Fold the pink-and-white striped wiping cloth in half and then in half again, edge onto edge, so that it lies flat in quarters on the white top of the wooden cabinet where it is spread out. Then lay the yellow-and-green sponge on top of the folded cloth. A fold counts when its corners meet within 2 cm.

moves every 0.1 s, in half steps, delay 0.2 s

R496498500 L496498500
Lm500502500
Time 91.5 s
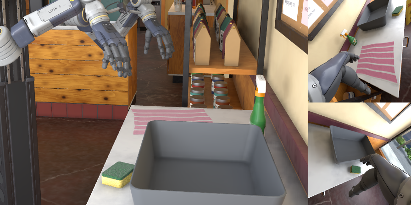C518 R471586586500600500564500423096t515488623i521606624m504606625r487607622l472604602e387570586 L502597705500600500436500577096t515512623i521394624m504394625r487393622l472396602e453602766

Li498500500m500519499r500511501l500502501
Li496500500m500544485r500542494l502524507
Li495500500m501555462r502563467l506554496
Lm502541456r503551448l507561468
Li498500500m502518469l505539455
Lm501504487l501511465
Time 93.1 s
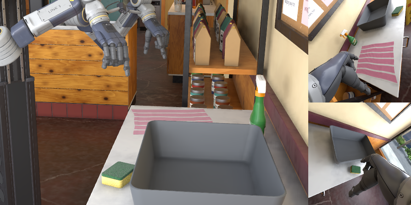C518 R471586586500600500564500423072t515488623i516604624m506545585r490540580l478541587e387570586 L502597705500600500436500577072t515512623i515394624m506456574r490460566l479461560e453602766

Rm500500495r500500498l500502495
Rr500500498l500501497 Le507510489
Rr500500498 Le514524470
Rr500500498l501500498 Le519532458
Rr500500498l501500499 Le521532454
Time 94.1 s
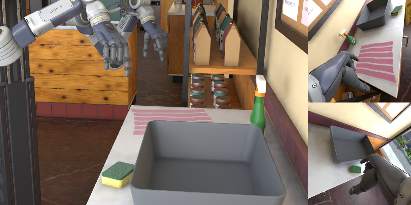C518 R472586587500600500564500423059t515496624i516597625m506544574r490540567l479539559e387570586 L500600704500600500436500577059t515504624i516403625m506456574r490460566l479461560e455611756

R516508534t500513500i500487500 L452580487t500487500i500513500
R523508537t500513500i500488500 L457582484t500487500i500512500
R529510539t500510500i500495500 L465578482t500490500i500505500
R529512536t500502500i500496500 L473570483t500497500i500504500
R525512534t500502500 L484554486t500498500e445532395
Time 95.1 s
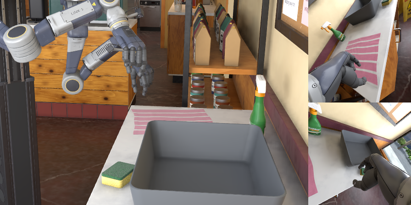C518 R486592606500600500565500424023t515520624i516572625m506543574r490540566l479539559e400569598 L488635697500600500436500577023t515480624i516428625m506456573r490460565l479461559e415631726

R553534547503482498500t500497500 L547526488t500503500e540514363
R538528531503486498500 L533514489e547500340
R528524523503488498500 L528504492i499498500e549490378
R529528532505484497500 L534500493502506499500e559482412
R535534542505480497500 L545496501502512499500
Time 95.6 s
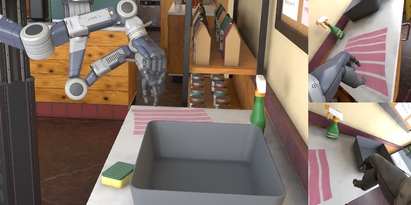C518 R501601618500600503574502433024t515519624i515574626m506543574r490540566l479539560e408570609 L499644693499600500436500577024t515481624i516426626m506456574r490460566l479461560e422633704

R533534538503480498500 L544494503502522499500
R526530531503482498500 L537494503503532501500
R517526525505484497500 L529492501504536500500
R512524519504486495500 L522490501504536500500
R507518515502490496500 L513492502503530501500
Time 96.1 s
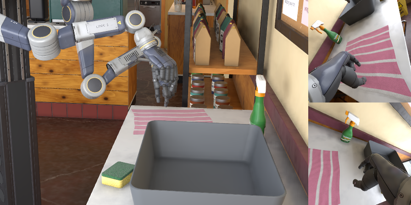C518 R510610628500600508585504447025t515519624i515574626m506543574r490540566l479539560e411572617 L511643694499600502453498588025t515481624i515426626m506456574r490460566l479461560e441627687

R503514512502492499500 L511492503502524499500e530496522
R503512512502492499500 L509494504502520499500e517512558
R503512512502494499500 L508496505501520502500e511520583
R502512511502494499500 L506496501501522502500e513514586
R502514511501492497500 L506496501501526502500e518504578
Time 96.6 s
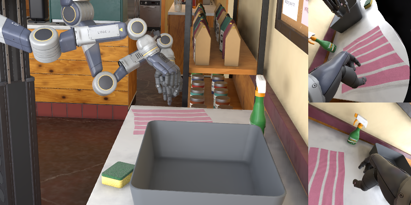C518 R513615631501599510589504455025t515519624i515574626m506543574r490540566l479539560e412574620 L515641694500600505477495597025t515481624i515426626m506456574r490460566l479461560e451625692

R502516511502490499500 L506494501503528501500e523496575
R500518512503490498500 L507494503503532501500e529488578
R501520513503490498500 L508494505501536502500e534480575
R501520513502490496500 L506494506502536503500e535474568
R499518514502490496500 L503494505504536502500e535470561
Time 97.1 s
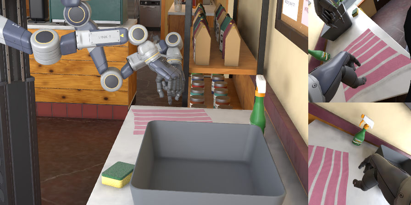C518 R514620635501599512593503463025t515519624i515574626m506543574r490540566l479539560e412576621 L518640695499600507504493600025t515481624i515426626m506456574r490460566l479461560e457626715

R497518511502492499500 L501496506504536502500e536468555
R497518511502492499500 L500496504502538503500e535464549
R496518512503490498500 L500496504502536503500e536462544
R495520510503490498500 L500496507502536503500e535460537
R495520510501492497500 L498496508503536505500e534458533
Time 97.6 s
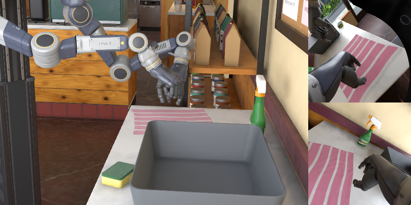C518 R515626638502599514596502471025t515519624i515574626m506543574r490540566l479539560e411579623 L519640696499599510538491592025t515481624i515426626m506456574r490460566l479461560e466618731

R495518510501492497500 L497496507503536505500e534456528
R495518510502492499500 L496498505502536503500e532456525
R494518509503492498500 L494498506502536503500e531454521
R492518510502492496500 L494500506503536505500e530454514
R491518508502492499500 L493500504503536505500e530454510
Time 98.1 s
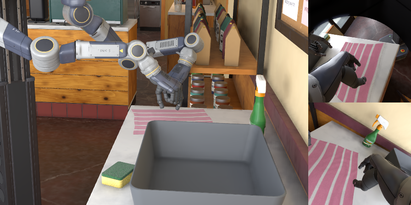C518 R515632641502599516598501480025t515519624i515574626m506543574r490540566l479539560e410582623 L519639698499599513568491573025t515481624i515426626m506456574r490460566l479461560e474606740

R491518508502492499500 L491500505503536505500e529456506
R493518507501494497500 L491502505501534506500e527458502
R493518507502496499500 L491504505501534506500e527460498
R491518508 L491506505503536505500e526462493
R491520508 L491506505504536507500e525464487
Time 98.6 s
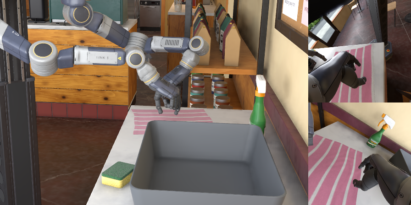C518 R514637643503598518599500486025t515519624i515574626m506543574r490540566l479539560e409586623 L518640700499599516589494546025t515481624i515426626m506456574r490460566l479461560e482594743

R491518505499500498500 L490508504502534508500e523468484
R492516502 L491510501501530506500e518474484
R494514501 L494508501502524503500e516482483
R494510501 L494508501502520503500e513486483
R495506503 L497504502501512502500e509490488
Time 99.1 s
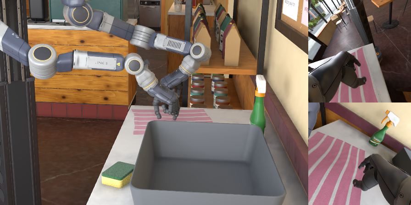C518 R513643645503598518599500487025t515519624i515574626m506543574r490540566l479539560e408589623 L517643701499598519599498516025t515481624i515426626m506456574r490460566l479461560e488586741

hold
L496498500500500500500
hold
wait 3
R493494500 L494498499
L493498500
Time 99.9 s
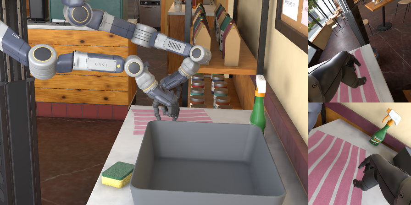C518 R513644645503598518599500487025t515519624i515574626m506543574r490540566l479539560e408589624 L516644701499598520600500509025t515481624i515426626m506456574r490460566l479461560e489584739

hold
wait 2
L498496501
R496496500e503500498 Le505500497
Re502504496
Re503510498 Le506502501
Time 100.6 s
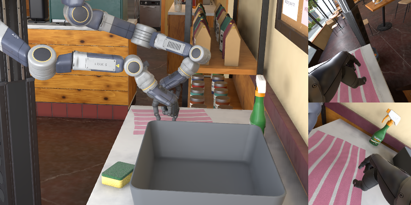C518 R512644645503598518599500487025t515519624i515574626m506543574r490540566l479539560e407590623 L516644701499598520600500509025t515481624i515426626m506456574r490460566l479461560e489584740

Re503514498 Le508498502
Re504518495 Le508500502
Re504520495 Le508500502
R496496500e504522495 L496496500e508500502
Re505522497 Le508500502
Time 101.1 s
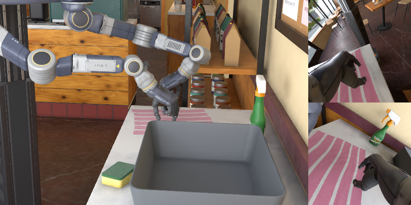C518 R512644645503598518599500487025t515519624i515574626m506543574r490540566l479539560e408593621 L516644701499598520600499509025t515481624i515426626m506456574r490460566l479461560e490584741

Re505520497 Le507498500
Re506518499 Le509496499
Re506518499 Le506496499
Re506518499 Le505498497
Re506518499 Le505498497
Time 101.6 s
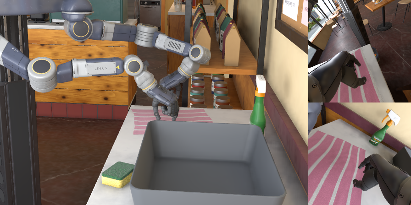C518 R512644645503598518599500487025t515519624i515574626m506543574r490540566l479539560e408600619 L516644701499598520600499509025t515481624i515426626m506456574r490460566l479461560e492583743

Re507520500 Le504500495
R496498500e507520500 L497498499e504502495
Re507518500 Le501504494
Re507516500 Le501504494
Re507512503 Le501502494
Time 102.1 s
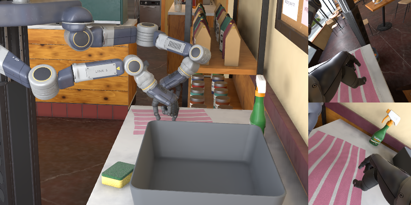C518 R512644645503598518599500487025t515519624i515574626m506543574r490540566l479539560e409606618 L516644701499598520600500509025t515481624i515426626m506456574r490460566l479461560e492583743

R497500499e505506504 L497500502e501502494
hold
L497500499
hold
hold
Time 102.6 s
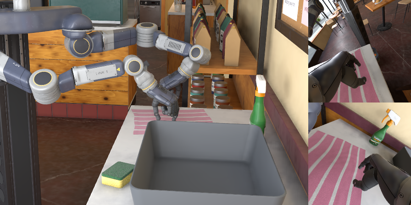C518 R512644645503598518599500487025t515519624i515574626m506543574r490540566l479539560e410609618 L516644701499598520600500509025t515481624i515426626m506456574r490460566l479461560e492583743

hold
R506502499503502501500 L498502501494496499500
R517506497504502500500 L499506503490490499500e492500514
R524512497504502500500 L499510506487488498500e494492513
R527516498504504500500 L500514504489488497500e492496514
R520518497 L499518503492490498500e498510508
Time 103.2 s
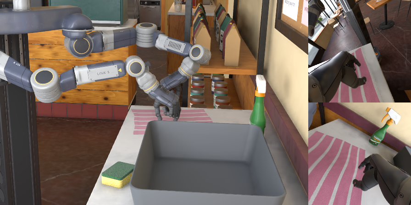C518 R514645644503598520599500486025t515519624i515574626m506543574r490540566l479539560e411607620 L516645701498599516599500512025t515481624i515426626m506456574r490460566l479461560e492583745

R511522495502502499500 L498522501493494500500e499514506
R503520498 L497522499e502514499
R498518501 L497518499
R496514500 L497514502
R496510500 L497512502
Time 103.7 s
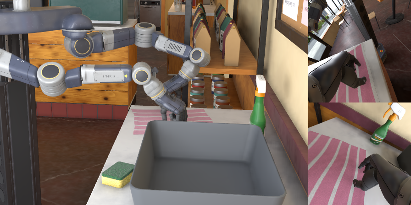C518 R520650644503597522599501484025t515519624i515574626m506543574r490540566l479539560e414605627 L517650701498600509598500519025t515481624i515426626m506456574r490460566l479461560e490584748

R496506500
hold
hold
R496506500 L497504499
L497506499
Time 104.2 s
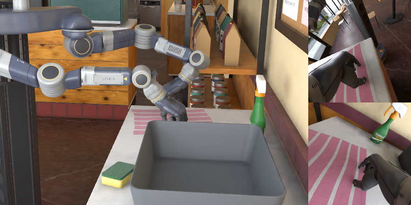C518 R520652644504597522599500484025t515519624i515574626m506543574r490540566l479539560e414606628 L517652702498600509598500519025t515481624i515426625m506456574r490460566l479461560e490586748

Ri500501499 Lt500499501
hold
Ri500501500
R496506500i500501500 Li500499500
Rt500505500i500497500m500500499r500500499l500500499 Lt499494500i500504500
Rt501511499i501490499m500500497r500500497l500500498 Li500505500
Rt501518497i502484497l501500497 Lt500493499
Rt501517497i502485497m500500497r500500497 Lt500493499i500505500
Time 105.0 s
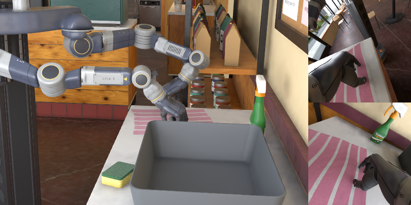C518 R520652644504597522599500484024t515519624i515574625m506543574r490540566l479539560e414605628 L517652702499600509598500519024t515481625i515426625m506456574r490460566l479461560e490586747

Rt500514496i501489497m500500497r500500497l501501497 Li500505500
Rt500509498i501493499m500500497r500500497 Lt500496500i500505500
Rt500507499i500495499m500500497r500500497l500500498 Lt500497500i500506500
Ri500496499m500500497r500500497l500500498 Lt500497500i501506500
Rt500506499i500494499m500500497l500501498 Lt500496500i501506500
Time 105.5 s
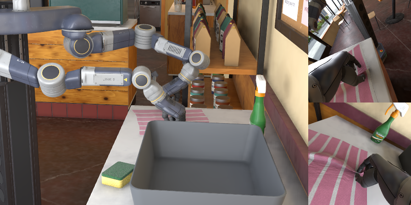C518 R520653644503597522599501484000t517539620i517555621m506543569r490540561l479540555e414606628 L517652701498600509598500519013t515472624i515432626m506457574r490460566l479461560e490586747

Rt500507498i501493498m500500497r500501497l500501498 Li501506500
Ri501492498m500500497l500501498 Lt499496500i500506500
Rt500508497i501492497m500501498 Lt499496500i500506500
Rt500509497r500501499l500501499 Lt500496500i501507500
Ri501491497m500501499 Lt500496500i501507500
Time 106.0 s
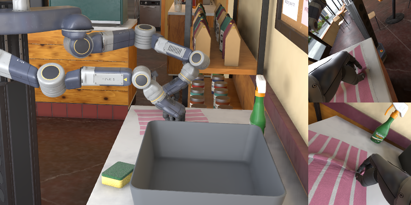C518 R520653644503597522599500484000t516540622i517555623m506544564r490541557l478541552e414606628 L516652701498600509598500519005t515468624i516439626m506456574r490460566l479461560e490586747

Rr500501499 Lt500495500i500503499
Rr499501499 Lt500495500i500502499
Lt500494500i500501499
R496502500t501510497i502491497r500501499 Lt500496499i501508498
Lt501489496i502514495m500500497r500500498l500500498
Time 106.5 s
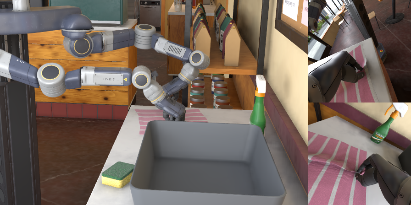C518 R520653644503597522599500484000t516540622i517554623m507545563r490542556l478542551e414606628 L517652701498600509598500519000t515463625i516446626m506456574r490460566l479461560e490586747

Ri502490496 Lt502483493i504520492r500500497
Rt500511496 Lt502481493i504520491m500500497l501500497
Ri501489496 Li504520491m500500497r500500497
Lm500500497r500500497l501499498
Lm500500497l500500498
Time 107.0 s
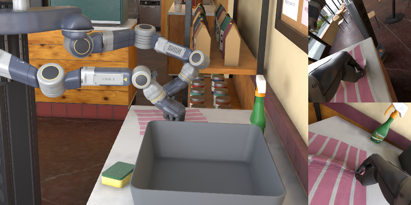C518 R520653644503597522599500484000t517540622i517554623m507545563r490543556l478542551e414606628 L517652701499600509598500519000t515463625i517449626m506456572r490460564l479461557e490586747

Rt501512496 Lm500500497r500500497l500500498
Lm500500497l500500498
Lm500500497r500500497l500499498
L497504502m500500497l500499498
L497498502r499499498l500499498
